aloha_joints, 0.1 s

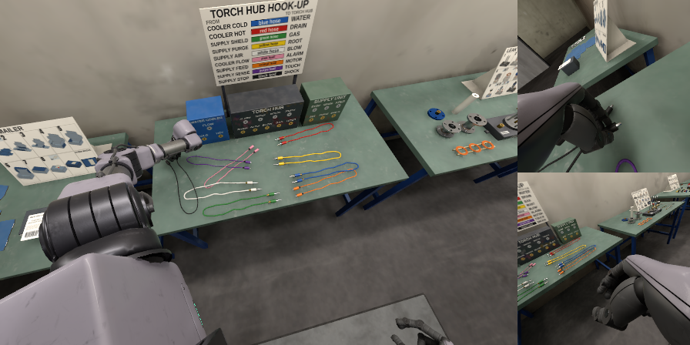R joints 0 42 123 76 -74 28, 421 -243 278, -29 63 -72, 95 27 -14, 22, tips 15 29 124, 22 66 125, 5 66 125, -11 40 66, -27 38 60. L joints -20 53 65 39 -87 151, 114 736 52, 1 7 -100, 97 -24 -1, 8, tips 15 -34 124, 21 -57 126, 5 -57 125, -12 -43 56, -28 -40 51. Torso joints 632. Base. Head 58 62. Camera 194 55 876, 25 40 -88, 85 -53 0
[-0.342, 0.932, 1.137, 0.688, -1.523, 2.642, 0.08, 0.015, -0.034, 0.124, 0.021, -0.057, 0.126, 0.005, -0.057, 0.125, -0.012, -0.043, 0.056, -0.028, -0.040, 0.051, -0.003, 0.734, 2.139, 1.333, -1.299, 0.480, 0.23, 0.015, 0.029, 0.124, 0.022, 0.066, 0.125, 0.005, 0.066, 0.125, -0.011, 0.040, 0.066, -0.027, 0.038, 0.060, 0.632, 0.000, 0.000, 0.000, 1.012, 1.083]

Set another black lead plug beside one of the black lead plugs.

[-0.184, 0.856, 0.871, 0.598, -1.460, 2.545, 0.00, 0.017, -0.050, 0.119, 0.020, -0.047, 0.122, 0.005, -0.052, 0.122, -0.012, -0.042, 0.056, -0.027, -0.039, 0.051, -0.002, 0.734, 2.138, 1.334, -1.300, 0.479, 0.23, 0.015, 0.028, 0.124, 0.022, 0.066, 0.125, 0.005, 0.065, 0.125, -0.011, 0.040, 0.065, -0.027, 0.038, 0.059, 0.632, 0.000, 0.000, 0.000, 1.011, 1.083]
